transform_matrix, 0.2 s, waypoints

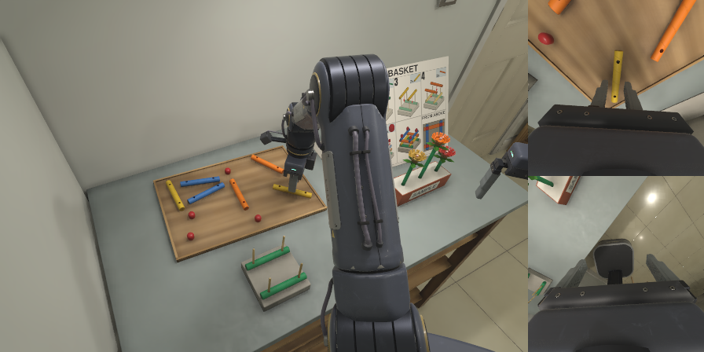R 441 -58 1049, 0 0 -100, 0 -100 0, 110. L 509 395 872, 0 0 -100, 100 -1 0, 29. Base. Camera -128 320 1557, 67 17 -72, 28 -96 4
right matrix: 1.000 0.000 -0.002 0.441 0.000 -1.000 -0.001 -0.058 -0.002 0.001 -1.000 1.049; gripper: 0.110
left matrix: 0.010 1.000 -0.004 0.509 1.000 -0.010 0.003 0.395 0.003 -0.004 -1.000 0.872; gripper: 0.029
base: 0.000 0.000 0.000

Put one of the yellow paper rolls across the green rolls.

right matrix: 1.000 0.000 -0.001 0.442 0.000 -1.000 0.000 -0.058 -0.001 0.000 -1.000 1.049
left matrix: 0.009 1.000 -0.003 0.509 1.000 -0.009 0.003 0.395 0.003 -0.003 -1.000 0.854
